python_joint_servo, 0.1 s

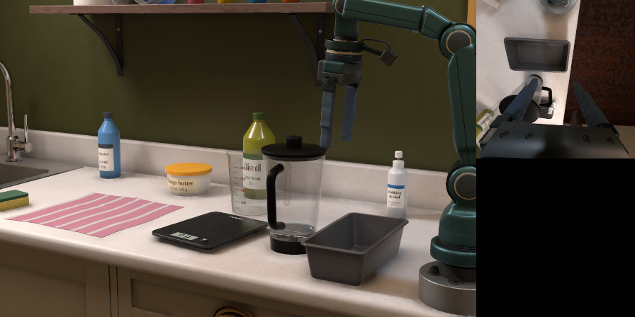R joints -12 1 79 -1 96 14, 235 4 1170, 8 -1 -100, 4 100 0, 73. Camera -284 1220 1391, 50 -84 -19, -86 -51 -1
arm.servo_j([-0.213, 0.015, 1.371, -0.024, 1.677, 0.252])
arm.gripper.move(0.073)

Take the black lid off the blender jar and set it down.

arm.servo_j([-0.028, 0.160, 1.169, -0.028, 1.638, 0.111])
arm.gripper.move(0.070)
